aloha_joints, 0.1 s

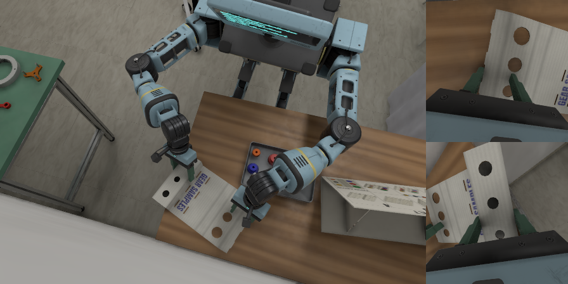R joints 128 34 -75 89 -106 82 73, 676 -153 813, 40 16 -90, -26 -93 -27, 67. L joints 133 13 -85 55 -97 78 27, 744 86 796, 31 -14 -94, -28 -96 5, 57. Torso joints 197. Base. Camera 887 70 1792, -34 -16 -93, -34 94 -3
[2.322, 0.228, -1.484, 0.965, -1.688, 1.356, 0.473, 0.51, 2.226, 0.589, -1.316, 1.550, -1.842, 1.435, 1.266, 0.61, 0.197, 0.000, 0.000, 0.000]

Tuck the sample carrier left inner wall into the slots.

[2.323, 0.223, -1.480, 0.959, -1.682, 1.357, 0.472, 0.51, 2.225, 0.589, -1.316, 1.551, -1.842, 1.433, 1.266, 0.51, 0.197, 0.000, 0.000, 0.000]
